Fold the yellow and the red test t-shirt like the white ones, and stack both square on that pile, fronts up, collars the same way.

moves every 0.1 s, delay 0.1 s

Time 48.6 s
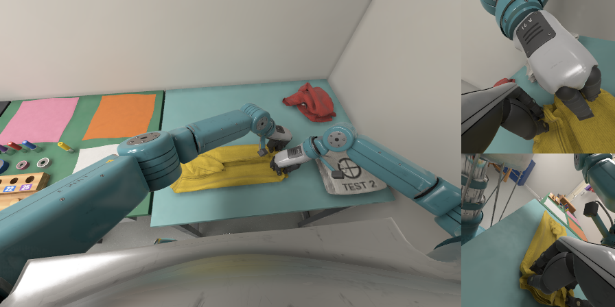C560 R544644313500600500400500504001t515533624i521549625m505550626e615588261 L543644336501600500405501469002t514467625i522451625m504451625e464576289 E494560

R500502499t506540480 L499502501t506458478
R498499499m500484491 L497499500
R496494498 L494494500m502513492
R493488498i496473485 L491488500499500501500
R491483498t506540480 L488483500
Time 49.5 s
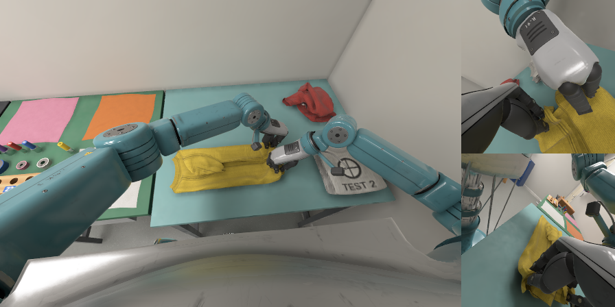C560 R539635311500600500400500504001t514533624i521548625m504550626e614587264 L537635335500600500405500469001t515467625i521450625m504451625e453575293 E494560

R482479499500500498500 L481479498500500498500e472491506
R481479498500500497500 L481479498500500497500e472494503
R480479497500500497500 L480479498500500496500
R480480498500500496500 L480480499500500496500
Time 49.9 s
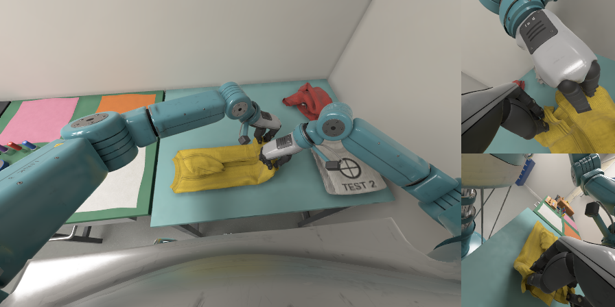C560 R532626311503600500400503504001t514533624i521548625m504550627e610588269 L529626335503600500405503470001t515467625i521450625m504451625e441571296 E494560

R479481498500500496500 L479481499500500496500
R478482498500500496500 L479482498500500496500
R478482497500499496500 L478482497500500496500
R478482497500500495500 L478482498500500496500m501514492
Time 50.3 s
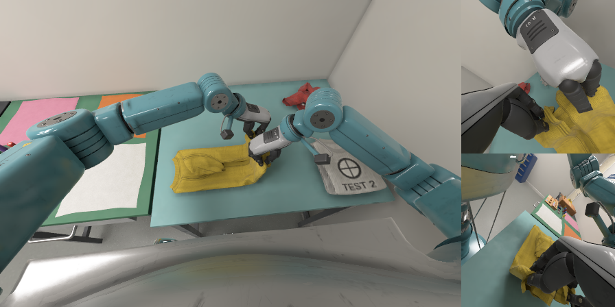C560 R523618310508600501400508504001t514533625i521548625m504550627e602590278 L521618334509600501405509469001t515467625i521450625m504451625e429570295 E494560

R477483497501500495500 L477483498500501496500
R476484498501500495500 L476484498500500495500
R475487498500500495500 L475487498500500494500
R474490497500500494500 L474491498501500494500
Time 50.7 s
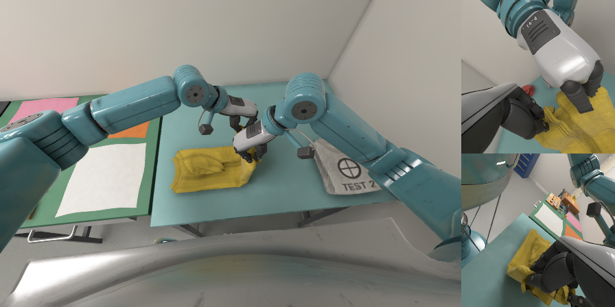C560 R514611309516599502401515504001t514533625i521548625m504550627e591589288 L511610333515599501406515470001t515467625i521450625m505451625e418569293 E494560

R472497497501500494500 L473498497501500494500
R473502497501500495500 L474502497500500494500
R483504498500500497500 L483504498
hold
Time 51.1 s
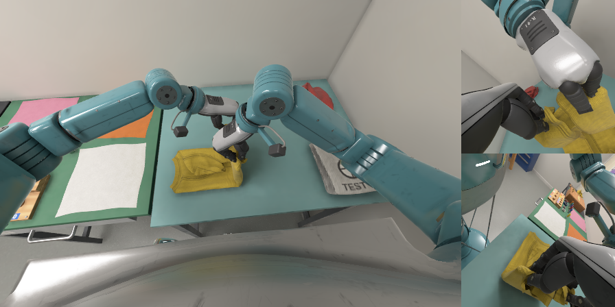C560 R503609308524597502403523504001t514533625i521548625m504550627e577588295 L501609332524597502408523470001t515467625i521450626m505450625e406571287 E494560

L500501500
hold
hold
hold
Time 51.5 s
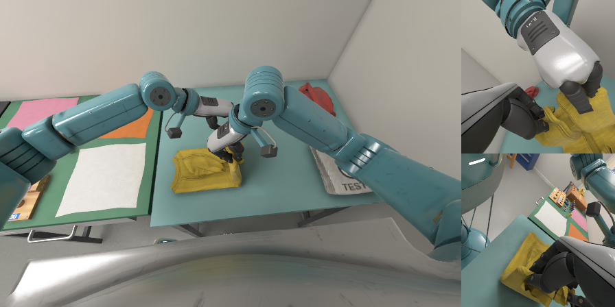C560 R502609308524597502403524504001t514533625i521548625m504550627e575589295 L499609332524597502408524470001t515467625i521450626m505450625e405571286 E494560

hold
hold
R489504499501500497500 L490504499501500497500
R479509498501500495500 L479509498502500495500e482505485
R473513497501500494500 L474514498501500494500e479507481
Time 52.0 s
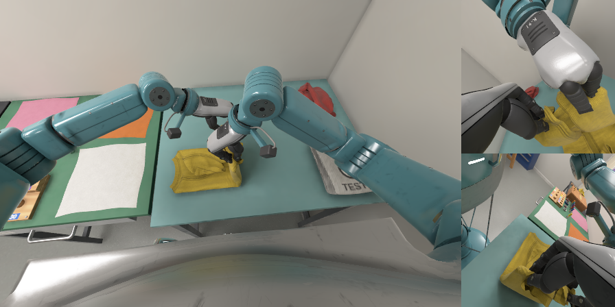C560 R500610308526597502403525505001t514533625i521547625m504550627e573589295 L498610332526597502408525470001t515467625i521450626m505450625e403572285 E494560

R475516497501500495500e475498505 L475516498501500495500
R477517497501500495500e480493508 L477517498500500495500
R477516498500500496500e482489509 L477516498500500496500
R477516497500500497500e481490508 L476517497500501496500
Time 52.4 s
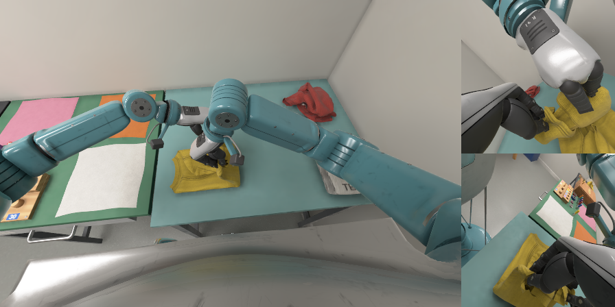C560 R490616306533594504406533505001t514533625i521547625m504550626e563587298 L488615331533594504410532470001t515467625i521450626m505450626e396575277 E494560

R477517497500500497500e480495503 L477517498501500497500
R478519498501500497500 L478519498501500497500
R478519498501500497500 L478519499501500497500
R479519498 L479520498500500497500
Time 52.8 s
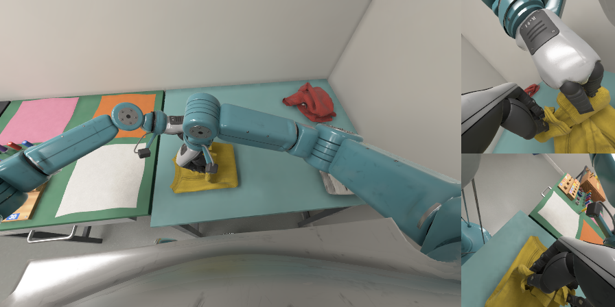C560 R481623306538592504408538505001t514532625i521547625m504549626e554585300 L479623330538593504412537471001t515466625i521450626m505450626e392578270 E494560

R480519497500500498500 L480520498500500497500
R482519497e482498498 L482519498
R484517498500500499500e486493502 L484517499500500499500
R488513499e489492503 L488513499
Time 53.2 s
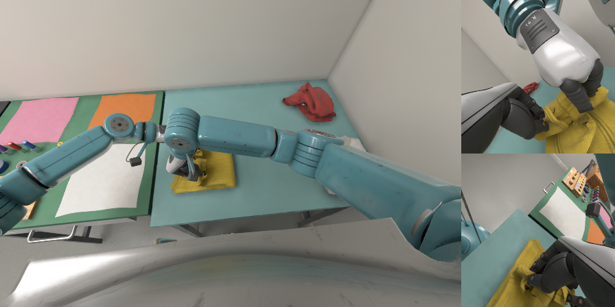C560 R473631305542591504409541505001t514532625i521547625m504549626e545585298 L470631329541591504413541471001t515466625i521450626m505450626e391583264 E494560

R492510499500500499500e492495501 L492510499500500499500
R496506499e496497501 L496506500
Re500499500
hold
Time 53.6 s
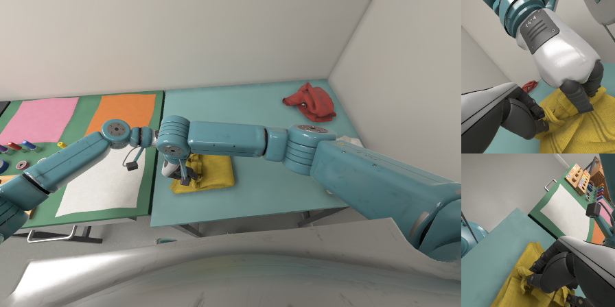C560 R469635304543590504410543505001t514532625i521547625m504549626e541582299 L467635328542590504414542471001t515466625i521450626m505450626e392584262 E494560

hold
hold
hold
R501500498500500502500t505538482i497479488m501488492 L501500498500500501500t505463482i497524487m500510493
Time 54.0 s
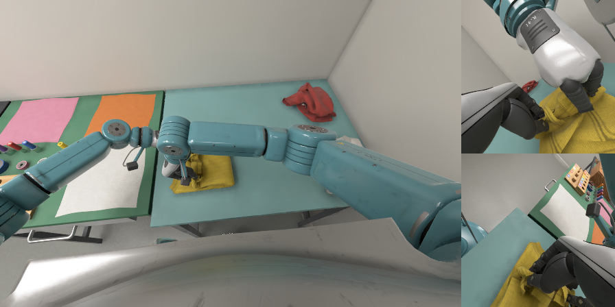C560 R469635304543590504410542505001t514532625i521547625m504549626e542582299 L467635329542591504414542471001t515466625i521450626m505450626e392584262 E494560

R501500496500500503500t503517494i500503500m500506498e507499504 L503500496500500502500t502485494i499500499m499493499
R501500496500500504500t501489500i500525502m500527502e508496506 L503500497500500504500t501512500i500476502m500473501
R501499499499500504500t501477500i500533500m500529500e509496505 L502500499499500505500t501523500i500471500m501474501
R502499500499500506500t500471501i499528499m501523499e512500502 L501499500499500506500t500529501i500473498m502480499
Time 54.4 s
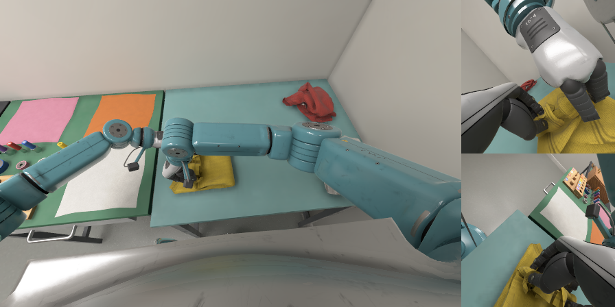C560 R469635303539592504408538505016t515532624i521561627m504565627e544582300 L467635328539592504412538471017t515468624i521438627m503434626e391584262 E494560

R502499500499500507500t500484500m500512498 L502500499499500507500t500516500i500485498m501488499
R502500500499500507500t500495500 L502500500500500507500t500505500i500495499
R502501500499500507500i500501500m500502500 L502501500499500507500
R503502501500500507500t500501500 L502501501499500507500m500499500
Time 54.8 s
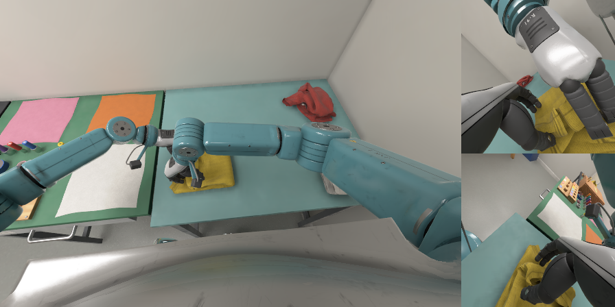C560 R470635303530595503405530504057t515510624i521583625m504582625e549583300 L468636327530595503409529470057t515489624i521417625m504418625e391581265 E494560

R502501501500500507500 L503501500499500507500
R502501500499500507500 L503500500500500507500
R501501500499500507500 L501501500500500507500
R501502500499500507500 L500501500499500507500
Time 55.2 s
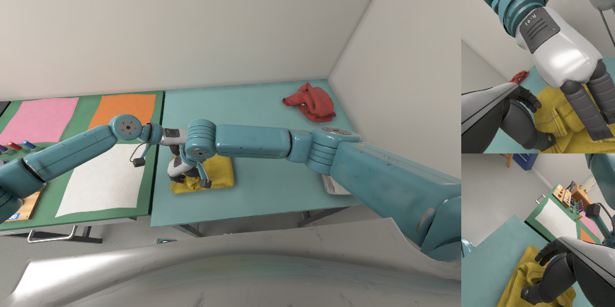C560 R470636303520598502402520504056t515511624i521583625m504582625e555585299 L468636328520598502407520470056t515489624i521418625m504417625e391578268 E494560

R500502500499500507500 L500502500499500507500e501492509
R497502499499500507500 L498502500499500507500
R495502500500500506500 L495502500500500505500
R491502499500500504500 L491501499500500504500
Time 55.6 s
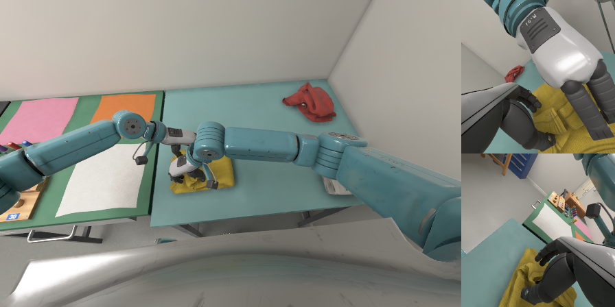C560 R469637303510599501401510504056t515511624i521583625m504582625e559588298 L467637327510599501405510470056t515489625i521418625m504417625e391575271 E494560

R487502498500500502500 L487501498
R483501498 L483501498499500501500
R482501498500500501500 L481502498
R481500499 L481501499
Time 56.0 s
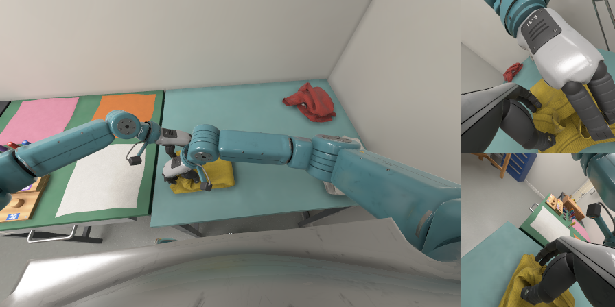C560 R463637302507600501400507504056t515511624i521583625m504582625e556589297 L461637327507600501405507470056t515489625i521418625m504417625e389574270 E494560

R481500498 L481500498
R482499498 L482499498
R483497498 L483497498
R486491499e487489506 L486492499
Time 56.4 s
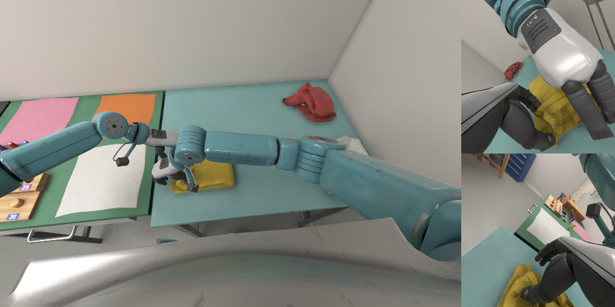C560 R456637302507600501400507504056t515511624i521583625m504582625e549588296 L454637326507600501405507470056t515489625i521418625m504417625e386573266 E494560

R490486499e491483512 L490486499500500501500
R496480500500500501500 L496480500
R501476500499500502500 L501476500500500502500
R507476501499500504500 L507476501500500505500
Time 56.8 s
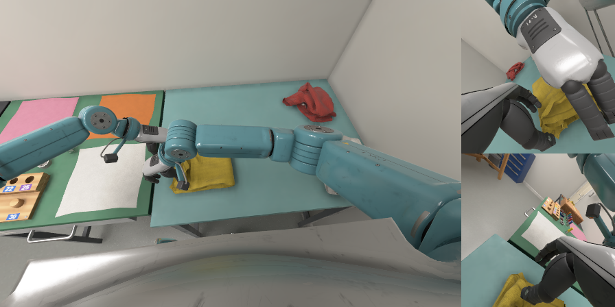C560 R452631301506600501400506504056t515511624i521583625m504582625e545583299 L450631326506600501405506470056t515489625i521418625m504417625e383570264 E494560

R510480501499500506500 L510479501499500506500
R508488501 L508488501499500504500
hold
hold
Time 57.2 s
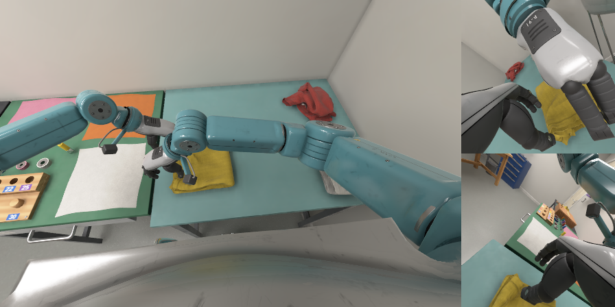C560 R455624302500600500400500504056t515511624i521583625m504582625e550582301 L453624326500600500405500469056t515489625i521418625m504417625e383566268 E494560

hold
R501500500
hold
hold
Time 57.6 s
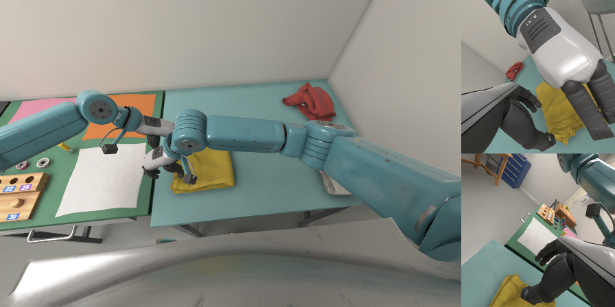C560 R455624302500600500400500504056t515511624i521583625m504582625e551582301 L453624326500600500405500469056t515489625i521418625m504417625e383566268 E494560

Re501489507
Re502479514
Re501474516
Rt500502500i500498500m500498500e500475514 Lt500498500i500502500m500502500
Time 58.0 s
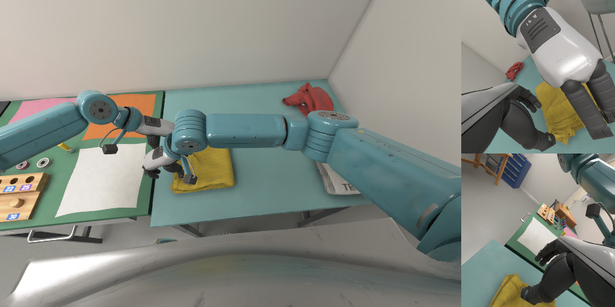C560 R455624302500600500400500504056t515511624i521583625m504582625e551578304 L453624326500600500405500469056t515489625i521418625m504417625e383566268 E494560

R502500500500502501500m500499500 L501499501500501500500t500497500m500501500
R506499501500505501500t501514498i500491499m500495499e507495504 L503499502500502500500t501486498i500509499m500505499
R511499502500509501500t500503500i500497500m500497500 L505498505499503501500t500497500i500503500m500503500
R515498505500513501500t500512498i500492499m500495499 L506498506499503501500t500489498i500508499m500505499
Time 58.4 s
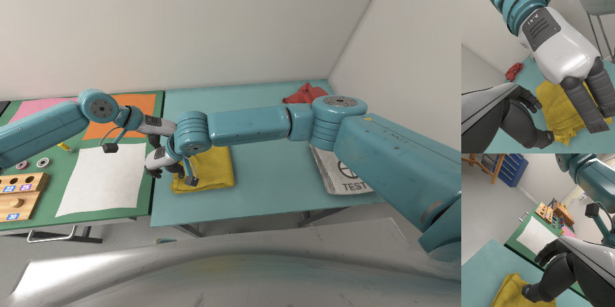C560 R457623302499600500400499509045t516518624i521577625m504579625e553572307 L454623327500600500404500471044t516481624i521423625m504421625e384566269 E494560

R518498504500516501500t499496501i500502501m500500501 L508498507499504501500t499504501i500498501m500500501
R520498504500518501500 L509498508499504501500
R520498504500519501500 L510497508498504501500
R520498505500519502500 L510498508498505501500t500503500
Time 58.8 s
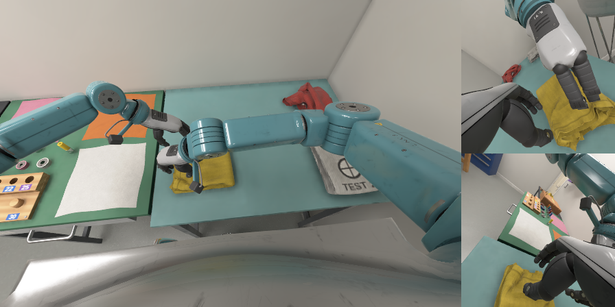C560 R464623304497600501405497532046t515517624i521578626m504578626e560575306 L457622330498600498403498476046t515483625i521423626m504422626e388567273 E494560

R519498504500519502500 L509498508499505501500
R519499503500519501500 L510498507499504501500e511496512
R518498504500518501500 L510498506499504501500
R518499503500518501500 L510499506499504501500
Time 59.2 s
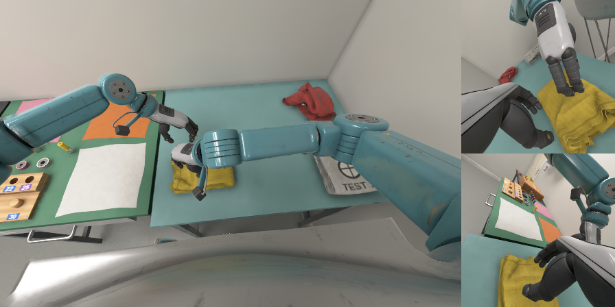C560 R472622305495600502418495557047t515516625i521578626m504579626e567580303 L461622333497600496402496483048t515485624i521422626m504421626e393567279 E494560

R518500503500519501500 L510500506498504501500
R516499503500519502500e505508494 L510499505498504501500
R515499503500519502500 L510499505499504501500
R515500502500518501500 L510499504499504501500
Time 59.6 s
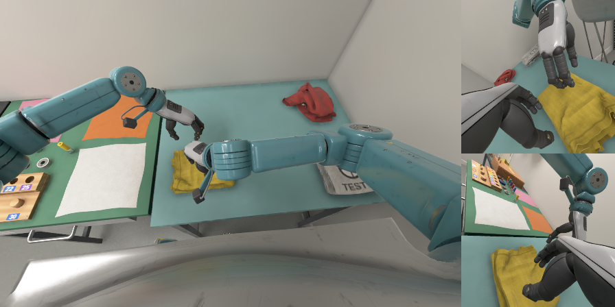C560 R478621307493600503433493574047t515516625i521578626m504579626e570584300 L465622335495600494401495488048t515485624i521422626m504421626e398566283 E494560

R515500501500518501500 L511499503499504501500
R514500501500519501500 L511500502498503501500
R513501501500519501500e497505496 L511500501498503501500
R513501501500518501500e497503498 L511500502498503501500
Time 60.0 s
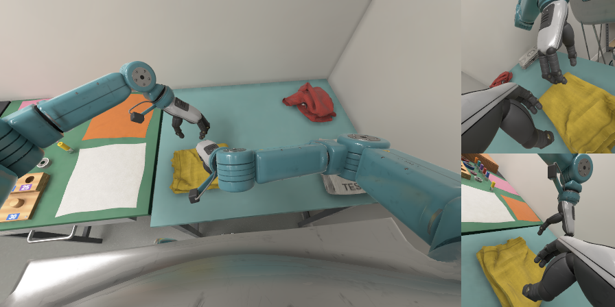C560 R485621308492600505459492591047t515516625i521578626m504579626e571588297 L470621336493599492400493494048t515485624i521422626m504421626e403566287 E494560

R513500501500518502500e498505496 L511500502499504501500
R514500500499519502500e498509493 L511501501499504501500
R513501500499519503500e497509492 L510500501498503501500
R513502500499518503500 L510501501498503501500
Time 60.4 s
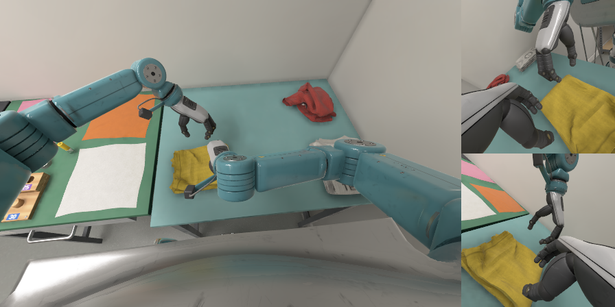C560 R491621308490599506485492599047t515516625i521578626m504579626e570590295 L474621336491599490400491500048t515485624i521422626m504421626e408566290 E494560

R513501500500518503500 L511501501498503501500
R512501500500518503500 L511501500499503501500
R510501499499517503500e496498502 L509501500499502501500
R505501498498514503500e494475525 L508501501499502501500
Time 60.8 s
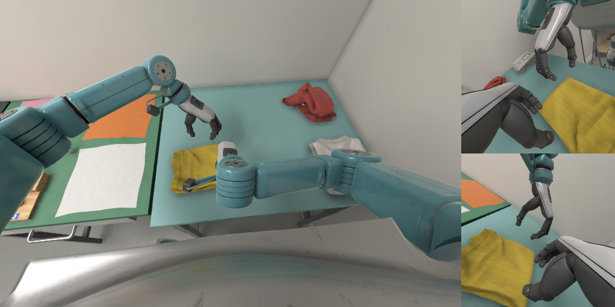C560 R496622308487599508511493599047t515516625i521578626m504579626e569594291 L478622336489599488401490504048t515485624i521422626m504421626e413566293 E494560

R506501499499512502500e491447546 L508501501499502501500
R511502501499515502500e490448540 L510502501498503501500
R513503502498518502500e489460526 L511502500498503501500
R510503500497519503500e488473516 L513502500499503501500
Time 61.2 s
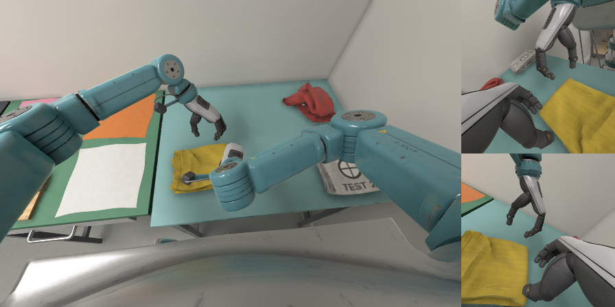C560 R499623308485598510532495595048t515516625i521578626m504579626e566578304 L482622337488598486401489508048t515485624i521422626m504421626e418565294 E494560

R508502500498519504500e489479511 L514502500499502501500
R506503500498519504500e490485507 L514502501499503501500
R505504499498518504500e491490504 L515503500499503502500
R503507500497518504500e494498501 L517507499499503502500
